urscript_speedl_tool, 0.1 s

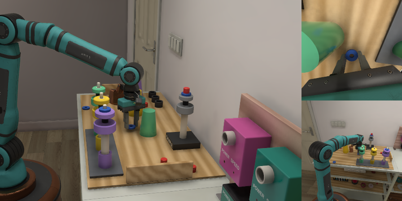R -62 580 1329, 0 100 0, -82 0 -57, 36. Base. Camera 1436, 1 33 94, 100 -4 0

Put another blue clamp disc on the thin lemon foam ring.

speedl(in_tool([0.041, 0.080, -0.223, 0.00, 0.00, 0.19]), a=5)
rq_move(190)
set_base([0.000, 0.000, 0.00])
